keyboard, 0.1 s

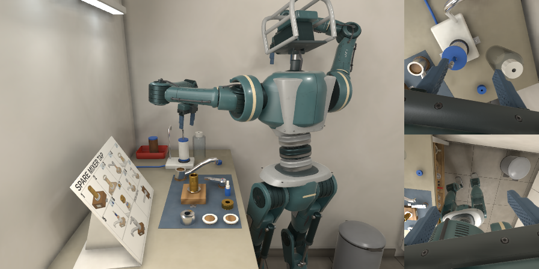R 411 37 1348, 0 100 0, 95 0 32, 110. L -88 350 1288, -11 99 9, 62 -1 79, 72. Base. Camera 570, -1 30 95, 100 2 0

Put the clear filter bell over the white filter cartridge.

L> d13 f4 w17 k1 q2 l2 x3
